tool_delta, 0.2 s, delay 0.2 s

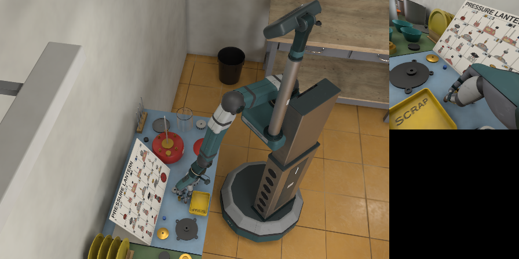R -51 1712 804, 7 94 -33, -98 0 -19, 0, tips 15 36 124, 16 54 126, 6 43 75. Base. Camera 1763, 0 81 58, 100 0 0

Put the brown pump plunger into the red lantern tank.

R501500498500500500500t501508498i501493497m500500496 B500500500
